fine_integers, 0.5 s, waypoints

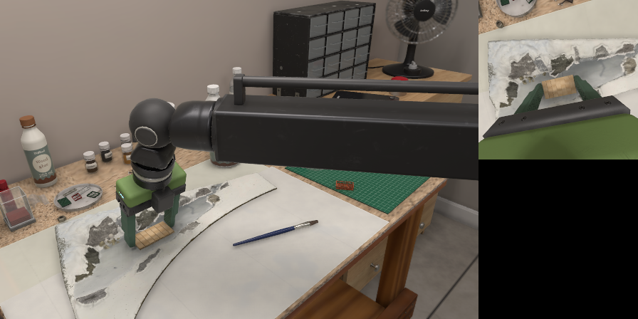R 209 895 21, 22 23 -95, 72 -70 0, 74. Camera -362 663 482, 88 9 -47, 8 -100 -3
20917,89549,2142,-27483,-11657,-4467,7436

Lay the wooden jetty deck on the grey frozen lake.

20884,89535,2140,-27483,-11658,-4462,8836
